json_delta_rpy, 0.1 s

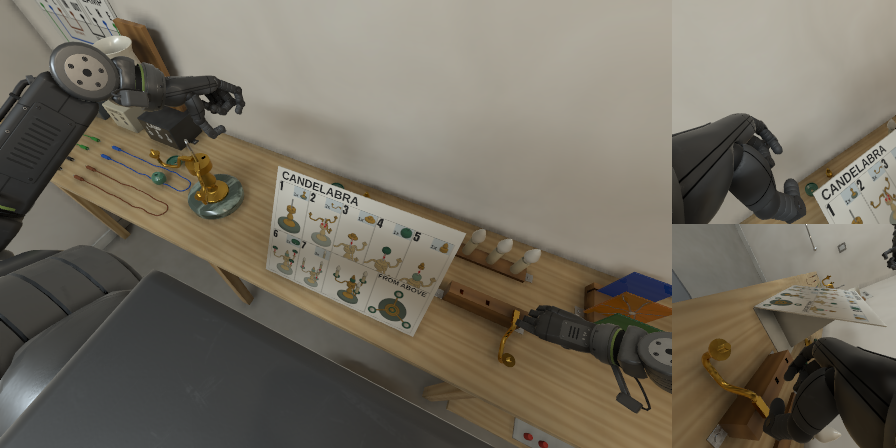R 420 -276 921, 36 7 -93, -7 100 5, 13, tips 14 21 91, 14 58 92, 6 36 62, -8 34 56, -18 32 51. L 423 381 1206, 16 -46 -88, -95 17 -26, 20, tips 13 -17 90, 14 -62 91, 5 -36 63, -8 -34 55, -18 -33 50. Base. Head 26 57. Camera 115 31 1543, 49 23 -84, 43 -90 0

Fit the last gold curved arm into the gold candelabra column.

{"right": {"position": {"x": 3.8, "y": 2.5, "z": -7.1}, "rotation": {"roll": 0.3, "pitch": -0.1, "yaw": 0.3}}, "left": {"grip": 0.25}}
